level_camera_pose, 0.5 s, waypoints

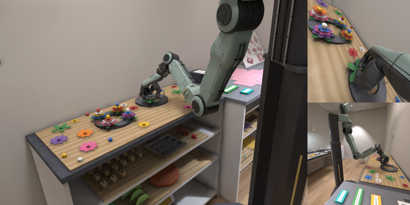R -47 472 1234, 0 100 0, -97 0 24, 1, tips 22 42 129, 24 70 131, 8 54 79, -14 51 70. Base. Camera 514, -2 37 93, 100 6 0
R488618559500600500403500524001t500500500i500500500m500500500r500500500 B500500500

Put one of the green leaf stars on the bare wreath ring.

R488621559500600500403500524000t501504498i501495497m500500497r500501498
